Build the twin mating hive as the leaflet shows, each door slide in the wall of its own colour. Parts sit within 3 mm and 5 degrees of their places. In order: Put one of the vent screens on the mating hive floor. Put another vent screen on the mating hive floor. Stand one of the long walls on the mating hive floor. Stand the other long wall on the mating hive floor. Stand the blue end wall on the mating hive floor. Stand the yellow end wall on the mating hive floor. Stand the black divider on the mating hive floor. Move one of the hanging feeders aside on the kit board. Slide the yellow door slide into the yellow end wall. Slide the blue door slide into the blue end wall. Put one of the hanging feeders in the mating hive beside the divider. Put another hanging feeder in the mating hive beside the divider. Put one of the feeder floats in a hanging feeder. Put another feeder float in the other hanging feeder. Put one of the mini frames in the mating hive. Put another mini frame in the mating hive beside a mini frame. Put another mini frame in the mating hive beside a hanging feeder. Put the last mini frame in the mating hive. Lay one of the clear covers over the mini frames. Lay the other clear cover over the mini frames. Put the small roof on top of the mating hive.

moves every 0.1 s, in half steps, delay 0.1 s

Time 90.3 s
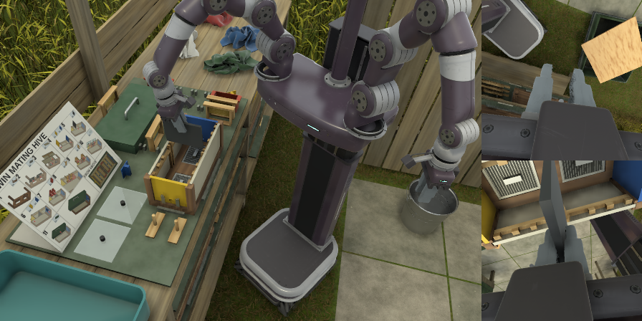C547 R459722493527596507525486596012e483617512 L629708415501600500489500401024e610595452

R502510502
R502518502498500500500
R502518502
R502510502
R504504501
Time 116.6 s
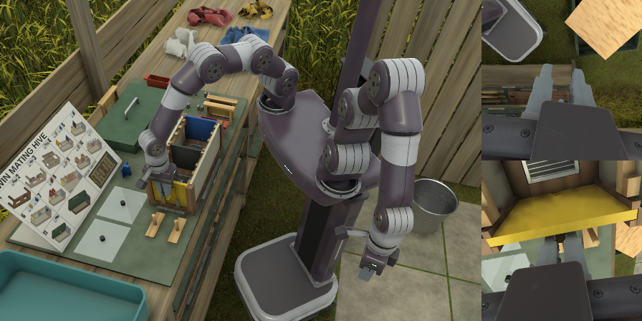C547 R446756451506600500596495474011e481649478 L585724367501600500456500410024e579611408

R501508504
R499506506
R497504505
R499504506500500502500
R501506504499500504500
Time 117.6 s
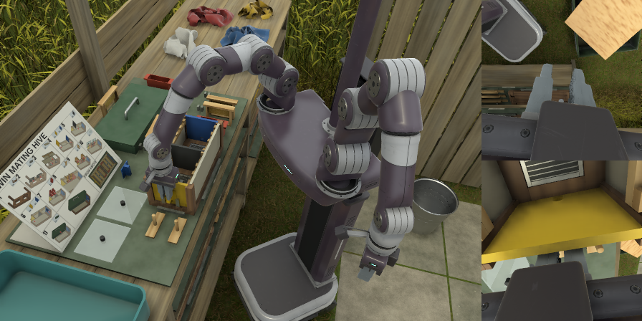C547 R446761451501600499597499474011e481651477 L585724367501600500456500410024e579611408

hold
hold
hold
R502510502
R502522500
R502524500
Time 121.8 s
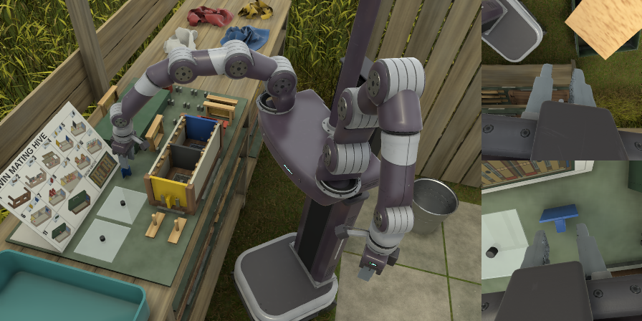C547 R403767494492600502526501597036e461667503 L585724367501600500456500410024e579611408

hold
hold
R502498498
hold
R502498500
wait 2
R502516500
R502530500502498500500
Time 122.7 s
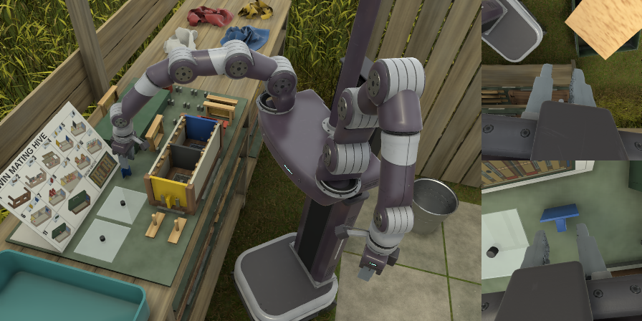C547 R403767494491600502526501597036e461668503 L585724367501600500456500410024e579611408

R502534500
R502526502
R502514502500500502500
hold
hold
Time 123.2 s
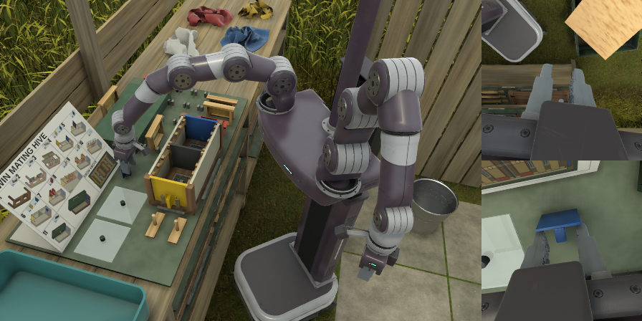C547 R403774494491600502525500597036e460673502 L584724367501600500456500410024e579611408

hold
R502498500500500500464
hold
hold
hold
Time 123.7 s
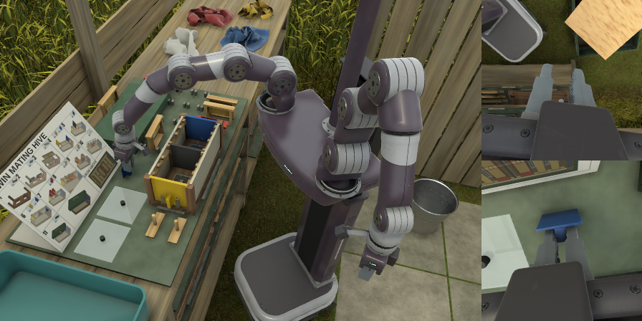C547 R403774494491600502525500597011e460673502 L584724367501600500456500410024e579611408

hold
hold
R502472502
R502442502
R505408503500498500500
R513390509500494500500
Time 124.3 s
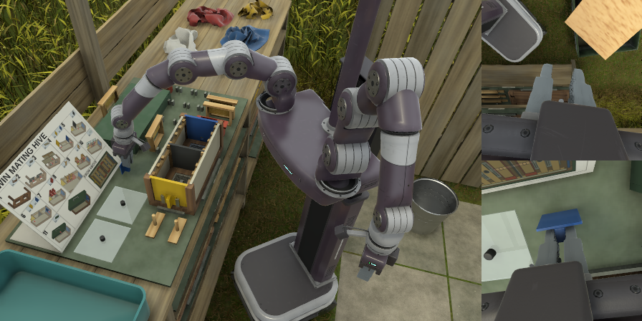C547 R404764494490600502525500597011e462664503 L584724367501600500456500410024e579611408

R530380522500480500500
R551390539500466498500
R574410558498450498500
R592432569498440498500
R603450576498434498500
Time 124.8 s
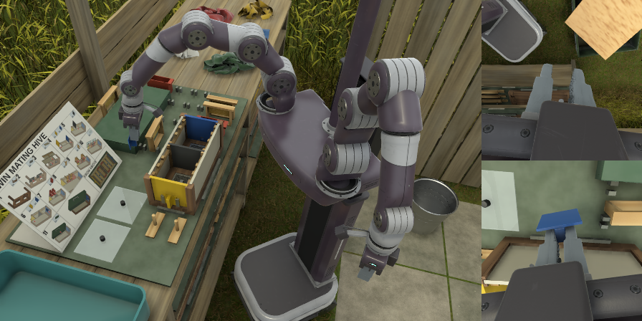C547 R419739505489599498490501600011e476637511 L585724367501600500456500410024e579611408

R607458578498430498500
R606462580498430498500
R608462581498430498500
R610462581498428498500
R609466579498430498500
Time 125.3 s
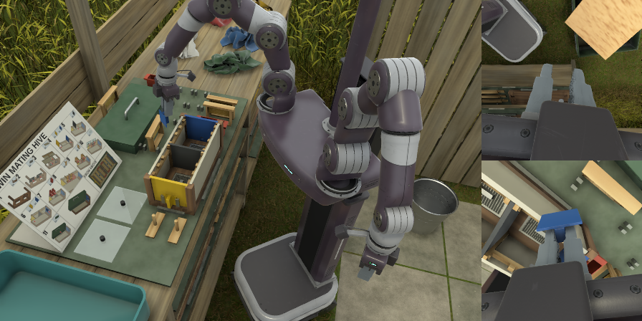C547 R446728525492599489433503574011e496622523 L585724367501600500456500410024e579611408

R605478576501432496500
R598496571501436496500
R582532559501446496500
R562568547501460496500
R537596530500474498500
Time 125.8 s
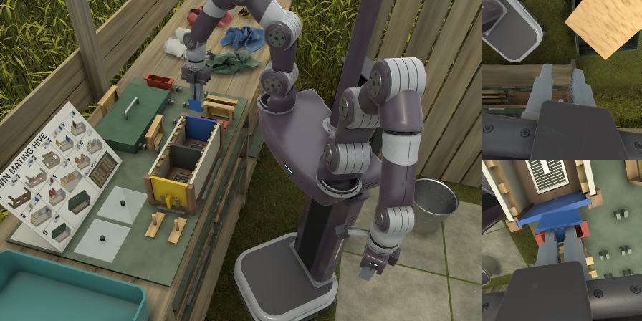C547 R469733542500599486406504532011e504621532 L585724367501600500456500410024e579611408

R519608516500486500500
R509596508502494500500
R505568503
R504536501
hold
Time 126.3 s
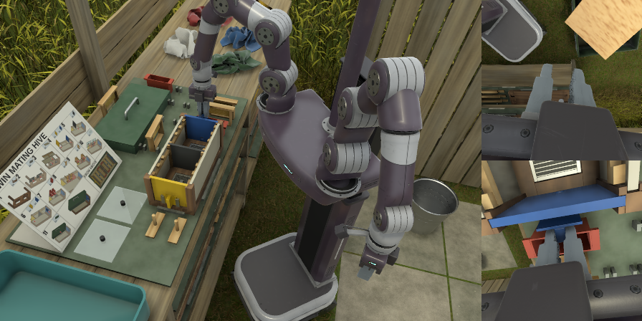C547 R471753544501599487404504526011e494633539 L584724367501600500456500410024e579611408

hold
hold
R498506491
R497514485
R497514485
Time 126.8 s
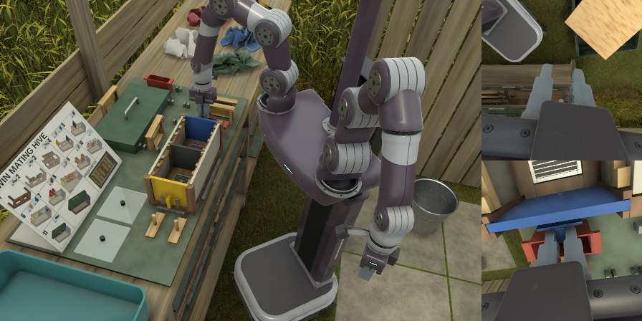C547 R471755543501599487404504526011e493634538 L585724367501600500456500410024e579611408

R498510489
R499508496
R500508500
R496506499
R494504501
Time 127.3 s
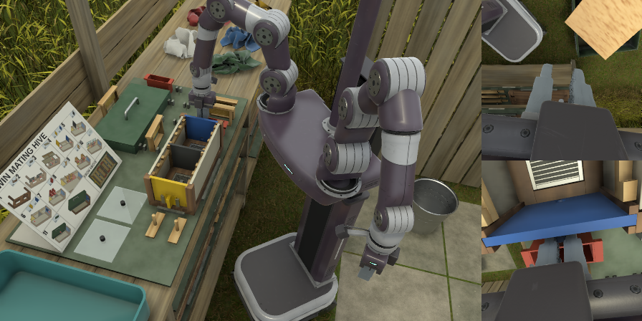C547 R470757542501599487404504526011e491636538 L585724367501600500456500410024e579611408

R498504500502500502500
R500504500
R502508498503500505500
R504512499505500505500
R504516501503500505500
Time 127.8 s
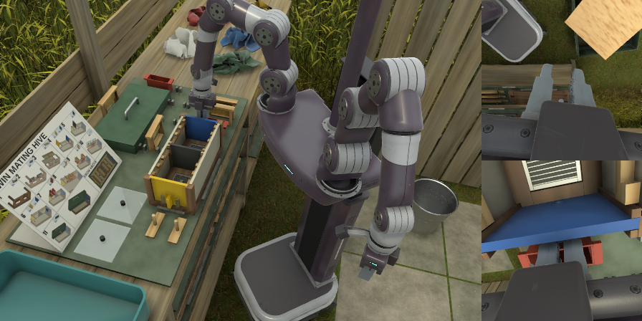C547 R470760541498599490404501526011e491638538 L585724367501600500456500410024e579611408

R502516500502500502500
R502510502
hold
hold
hold
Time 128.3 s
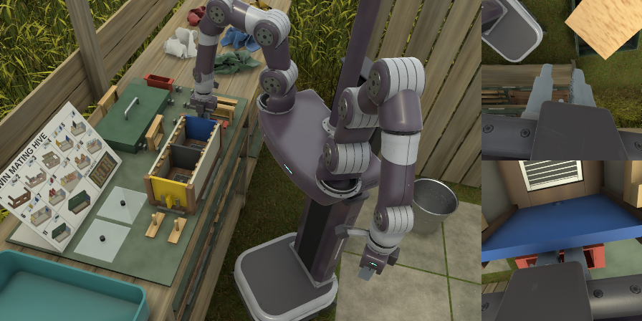C547 R470762542497599491404499526011e491639538 L585724367501600500456500410024e579611408

R500512500
R500524500
R502526498
R502518500
R500510500
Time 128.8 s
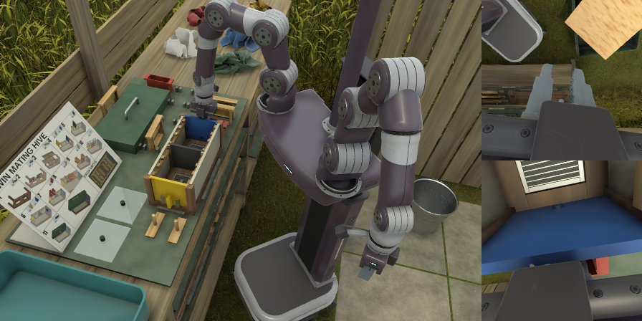C547 R470767542497600491404499526011e489644539 L585724367501600500456500410024e579611408

hold
hold
hold
R500500500500500500510
R500500500500500500508
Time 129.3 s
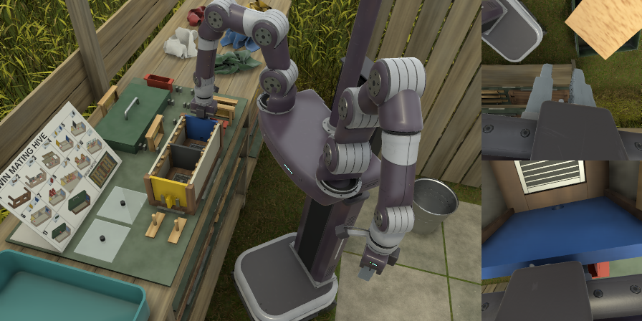C547 R470767542497600491404499526012e489644539 L585724367501600500456500410024e579611408

hold
hold
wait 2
R500478500
R497458505500504500500
R486452520498512502500e506462509 Le500500502
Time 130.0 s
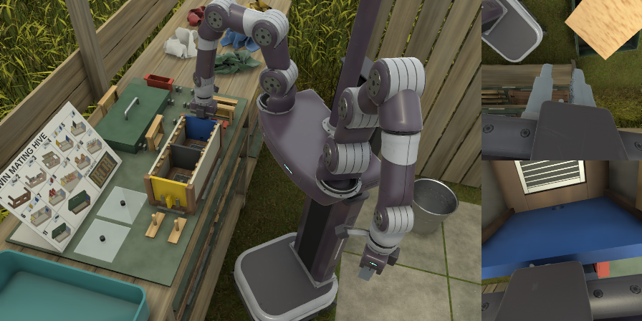C547 R470764542497600491404499527019e490640538 L585724367501600500456500410024e579611408

R473462535493522503503
R454474558489534502500
R439484580489546504500
R428492594488554508500
R420498602488560510500
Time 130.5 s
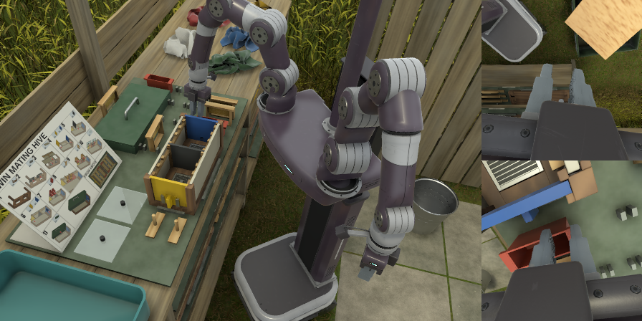C547 R459756556490598485415500553022e490640549 L585724367501600500456500410024e579611408

R416500604487562512500
R416500604489562514500
R415500607493562517500
R417500608495562517500
R417500608496562518500
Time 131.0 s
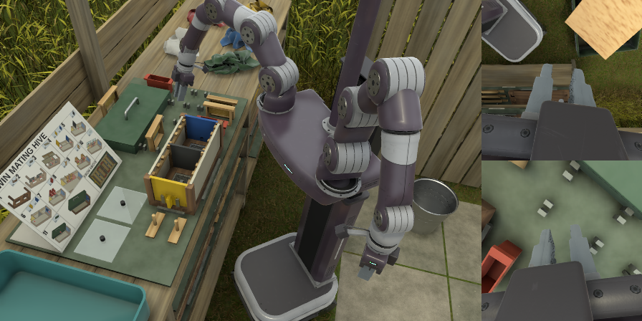C547 R437756583471595485456500590022e487652562 L585724367501600500456500410024e579611408

R417500610496564518500
R419500610498562518500
R424500605501558516500
R433504593503552517500
R444508577503544515500
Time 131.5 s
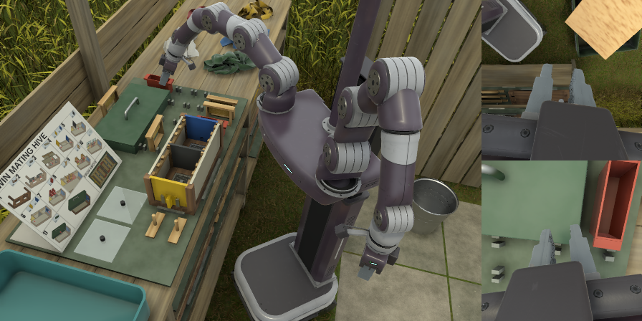C547 R417757612455589502508501600022e482669570 L585724367501600500456500410024e579611408

R458512555504532511500
R473516535505522507500
R487510516
R495502503
hold
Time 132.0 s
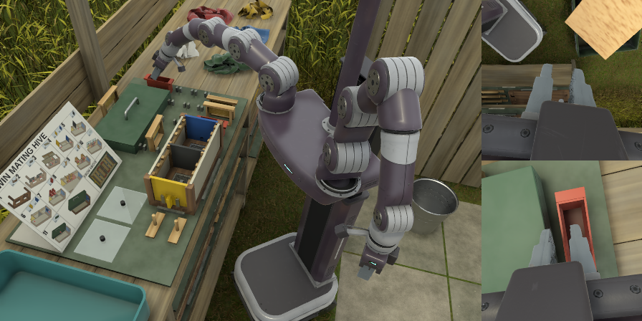C547 R409760623451586514529501596022e480678572 L584724367501600500456500410024e579611408

hold
hold
hold
R501498496
hold
hold
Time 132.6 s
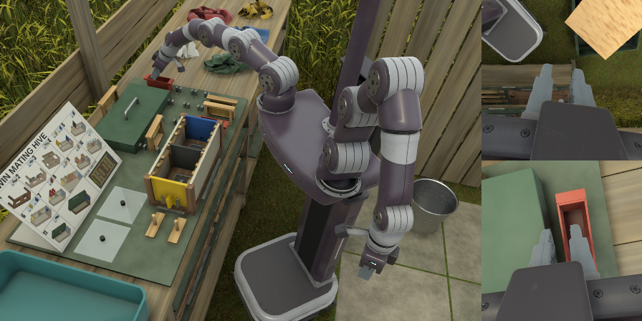C547 R409760622451586514529501596022e480678572 L585724367501600500456500410024e579611408

hold
R500516498
R498534500
R498538500
R500528500
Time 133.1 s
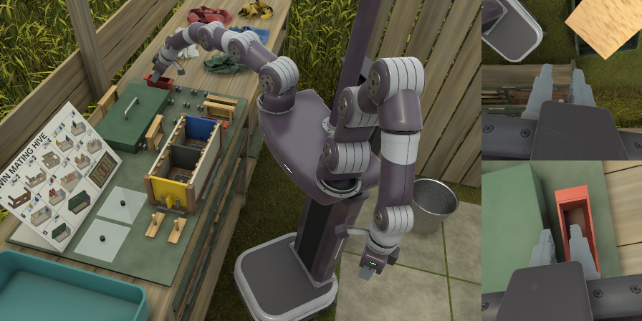C547 R408766623451586514529501596022e479684572 L585724367501600500456500410024e579611408

R502514500
hold
hold
hold
R500498498500500500478
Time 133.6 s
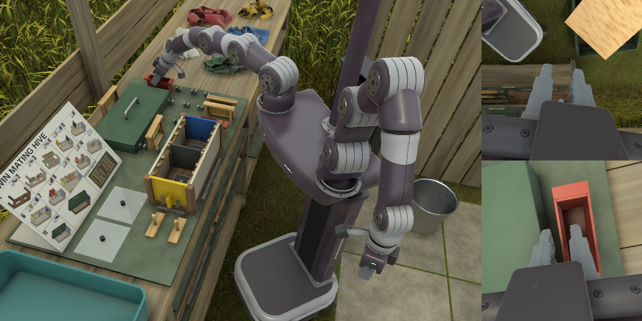C547 R408768623451586514529501596022e479686572 L585724367501600500456500410024e579611408

hold
hold
hold
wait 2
R501472496
R502444492
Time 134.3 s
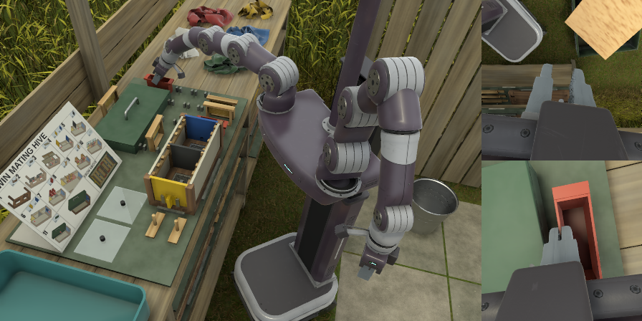C547 R408768623451586514529501596002e479685572 L585724367501600500456500410024e579611408

R502414480
R506400460
R507396434
R508410408
R510432390
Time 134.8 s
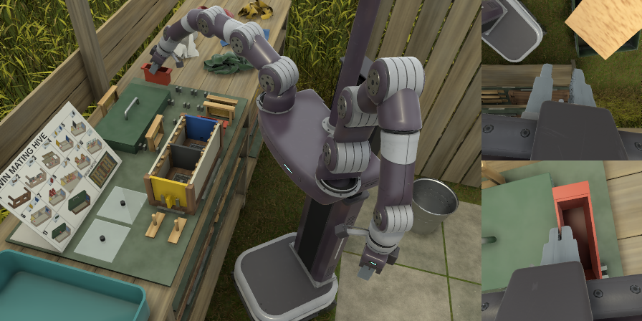C547 R409746612451586515529500596002e481657564 L585724367501600500456500410024e579611408

R512452378498498498500
R516462371
R520466369
R524468368498498500500
R528470371
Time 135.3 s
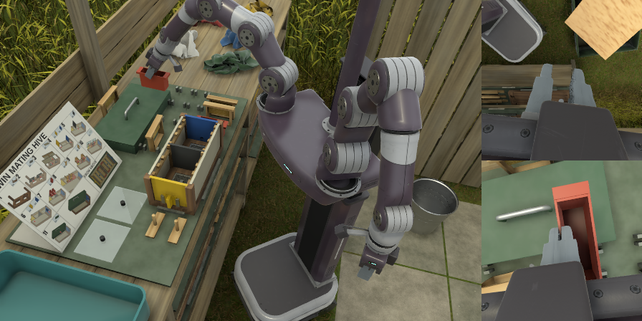C547 R413735581451586515529500596002e485637545 L584724367501600500456500410024e579611408

R533472374
R537472375498498498500
R539472375
R541472378
R544474380500498500500
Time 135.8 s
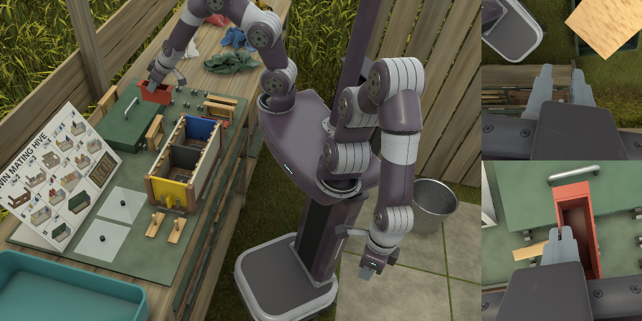C547 R422728549452586514528500596002e490622528 L585724367501600500456500410024e579611408

R548474383
R550472383502500500500
R554472382
R558474383
R560478383498498498500
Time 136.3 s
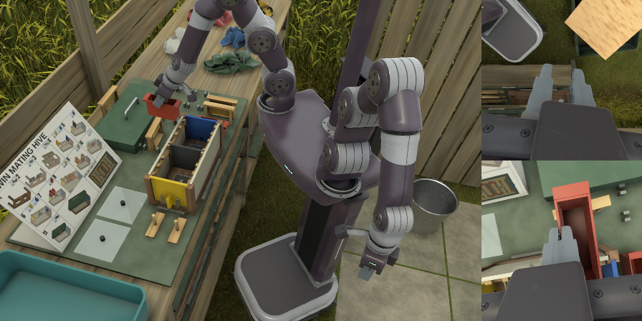C547 R435721518451586516529499596002e500613511 L585724367501600500456500410024e579611408

R560486383e548488453
R559496387e538496453
R553516398498496500500e516508448
R542534414 Le501494494
R525548444
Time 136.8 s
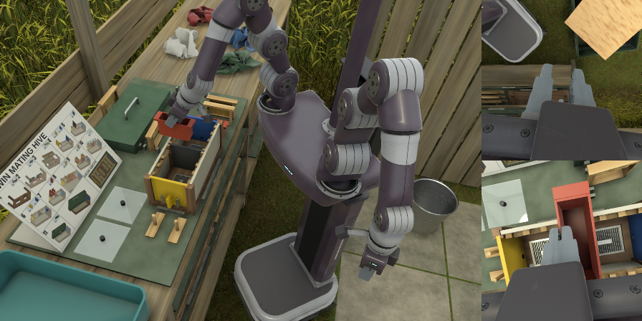C547 R450721490451586514527499596002e506613498 L585724367501600500456500410024e579611408

R512548472
R504532491
R502512498
hold
hold
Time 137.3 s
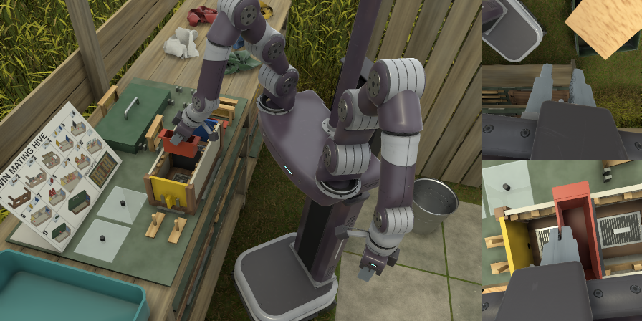C547 R452729484452586514527500596002e502617492 L585724367501600500456500410024e579611408

hold
hold
R499498504
hold
hold
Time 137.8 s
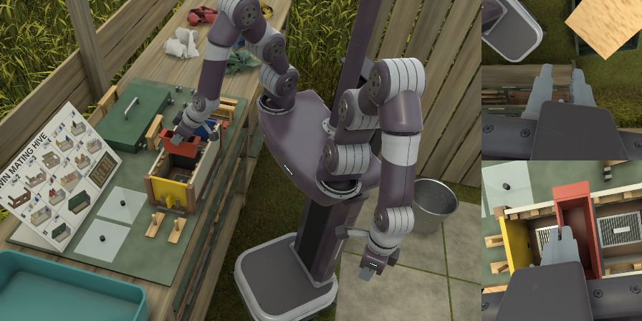C547 R452729485452586514527500596002e502616492 L585724367501600500456500410024e579611408

hold
R504514499
R505530497498498500500
R500538500500498502500
R497538505501500504500
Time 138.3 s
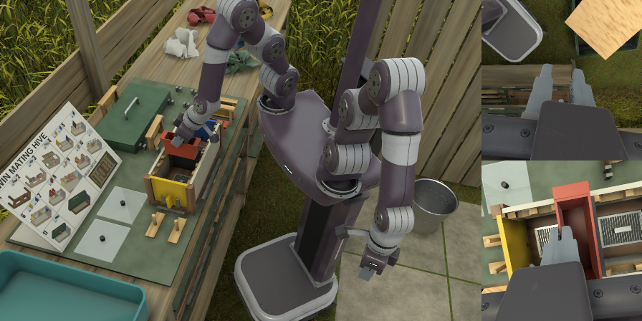C547 R452733484452587513526500597002e499620489 L585724367501600500456500410024e579611408

R496544507505500503500
R499550506508500502500
R497542504508500502500
R497534504506500501500
R497522504
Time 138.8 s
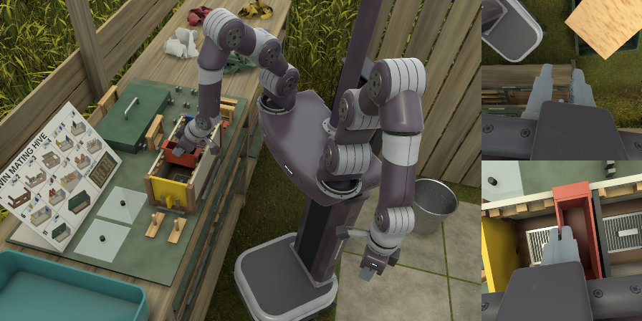C547 R452745485450585519527495596002e491630482 L585724366501600500456500410024e579611408

R498512502
R500508502
R500506502500498500500
R500506502500498498500
R500508502498500498500
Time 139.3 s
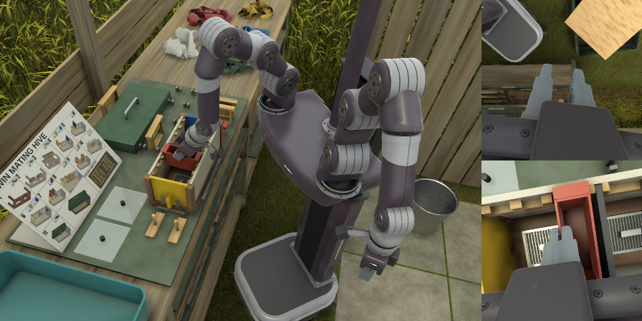C547 R452748485451585519526494596002e490632481 L585724367501600500456500410024e579611408

R498508500498500498500
R496508497
R496510497496498497500e500506508 Le500500498
R496512499492498498500
R498516502490498498500
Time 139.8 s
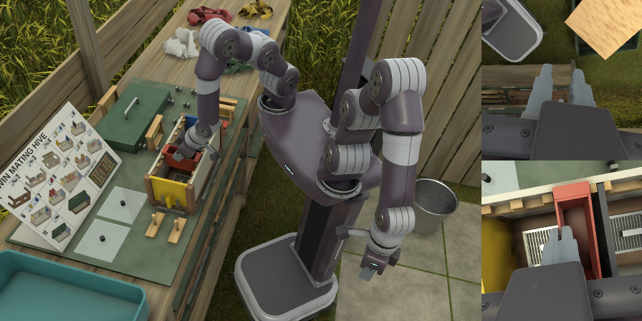C547 R452748484450584519527495596002e490633481 L585724367501600500456500410024e579611408

R497520504490498498500
hold
hold
hold
hold
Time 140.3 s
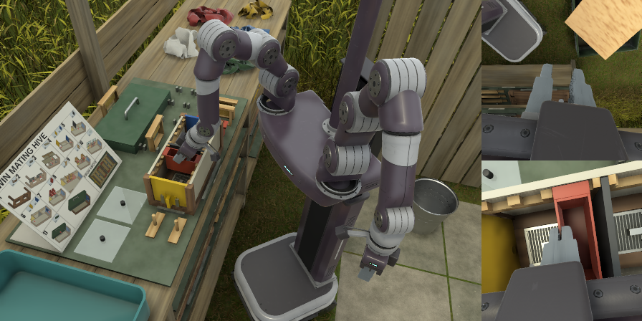C547 R452751484450585514527499596002e489634482 L585724367501600500456500410024e579611408

R497482504
R498466502
R498462502498500502500
R500472502496500501500
R502482500492502500500
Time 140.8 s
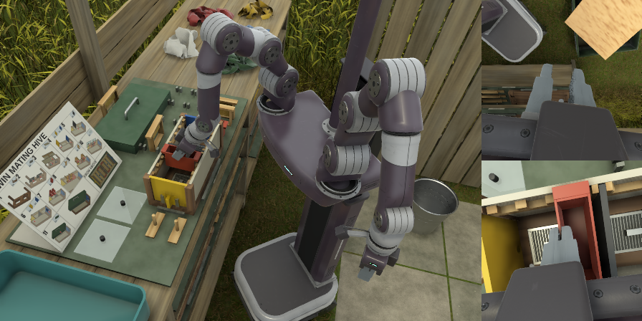C547 R451745484450585513526501596002e492629485 L585724367501600500456500410024e579611408

R502490500489502502500
hold
hold
hold
R502510500498500500500
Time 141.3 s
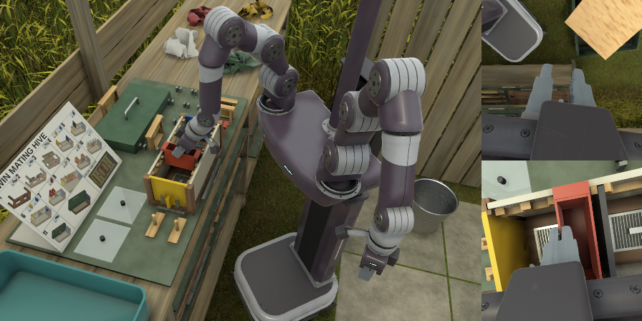C547 R452744484449586509527506596002e493628487 L585724367501600500456500410024e579611408

R502518500
R502518500498498498500
R502510502
R504506503
R504506501
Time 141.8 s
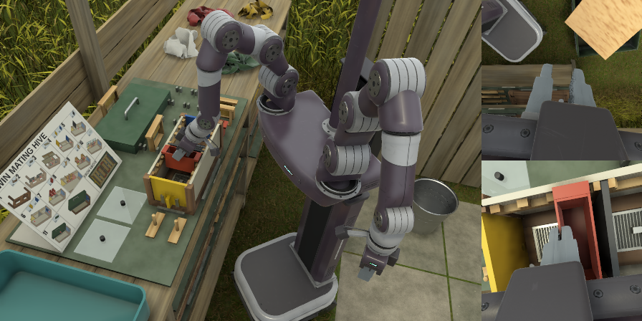C547 R452747484450586508526507596002e491631486 L585724367501600500456500410024e579611408

R504508501498500498500
R502508502
R501506506
R500502508500500498500
R501504506504500499500
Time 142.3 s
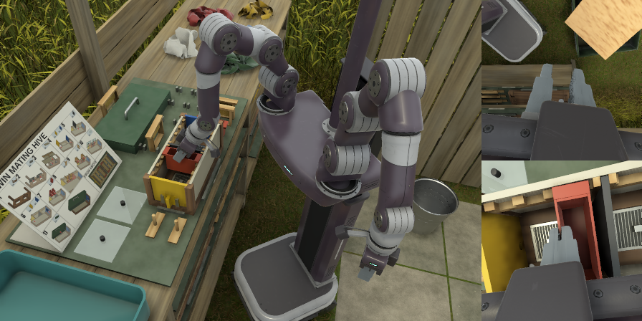C547 R452749484451587507527507596002e490632486 L585724367501600500456500410024e579611408

R502506502506500499500
R498508502508500500500
R493506503508500502500
R493504503506500501500
hold
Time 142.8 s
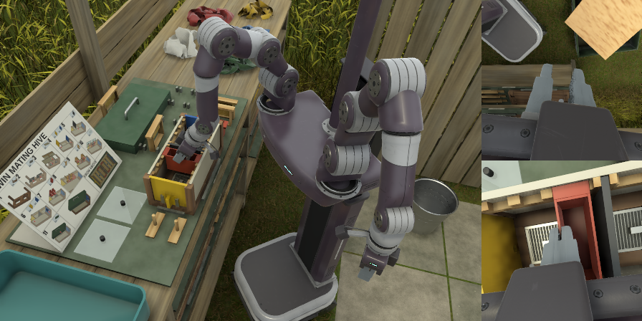C547 R452751485452587513527501596002e489634483 L585724367501600500456500410024e579611408

hold
hold
R498502500500500500500
R500504498498500498500
R502504500
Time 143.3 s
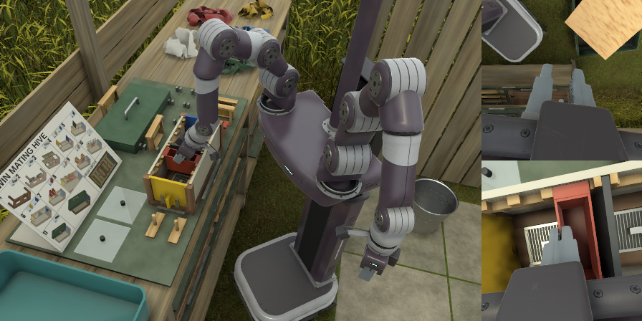C547 R452752484452587513527500596002e488634483 L585724367501600500456500410024e579611408

hold
hold
R502502500500500500511
hold
hold
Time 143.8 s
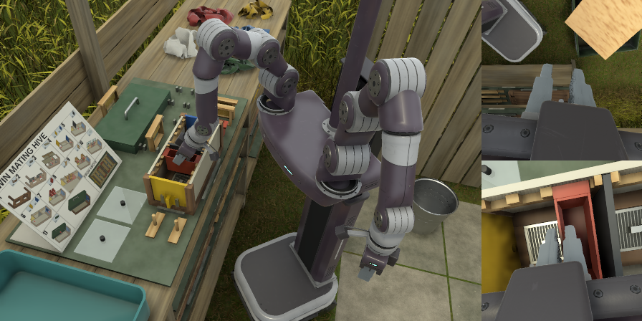C547 R452752484453587513526500596013e488634483 L585724367501600500456500410024e579611408

hold
hold
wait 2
R500474502
R497450504
R495434517502500502500
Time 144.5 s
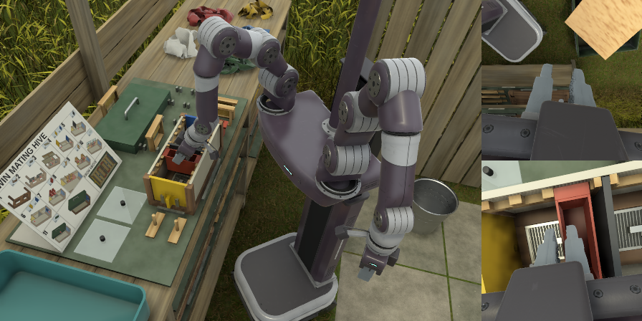C547 R452747484453587512526501596013e491630485 L585724367501600500456500410024e579611408

R491436535
R487454567
R485476595500500500508
R491494616499502496500
R499502626498502489500
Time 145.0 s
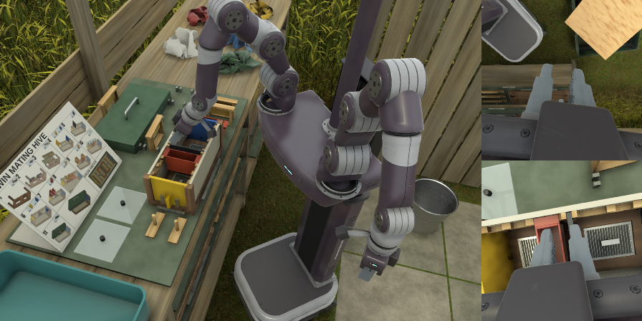C547 R449737502453587512526501596021e494621501 L585724367501600500456500410024e579611408

R515506629495500483500
R526506624495500476500
R529504591496502479500
R526504556497502483500
R523506537497500485500
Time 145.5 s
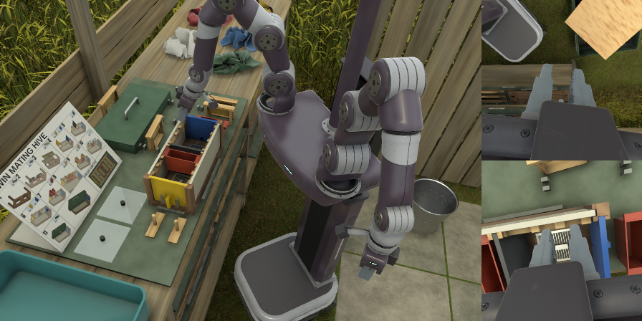C547 R454738528468594508526501596021e495619520 L585724367501600500456500410024e579611408

R522506533497500485500
R522504535497500485500
R520504533497500485500e478492528 Le500500502
R527506540495500483500e484496531
R547506562494500470500
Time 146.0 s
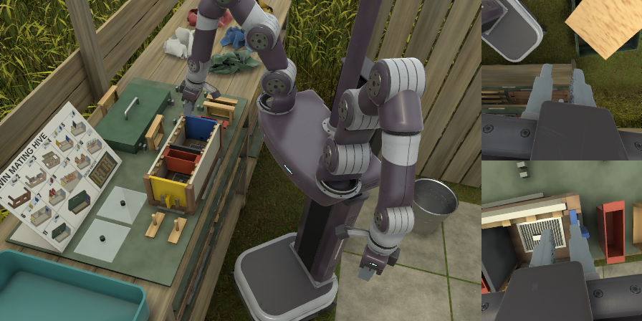C547 R459739536481598504526501597021e493618528 L585724367501600500456500410024e579611408

R567506581490500459500
R573504584491502455500
R569510575490500457500
R556526558493500464500
R543550541495500473500
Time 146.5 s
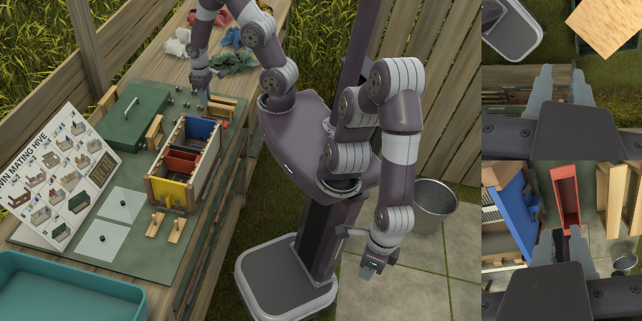C547 R476742555516599494526502597021e491624543 L585724367501600500456500410024e579611408

R526576525497500483500
R512588513500500492500
R505578503501500496500
R502556500
R500528498
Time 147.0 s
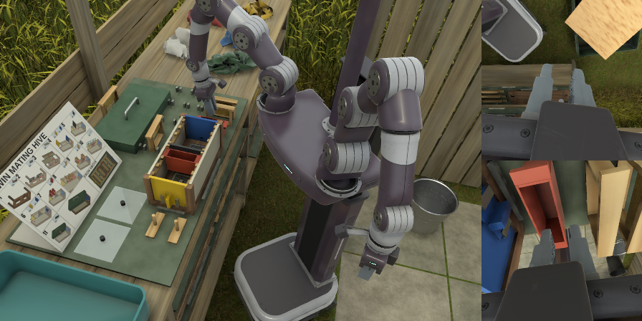C547 R479761559525597492526501596021e481640553 L584724367501600500456500410024e579611408

hold
hold
hold
hold
R502518500
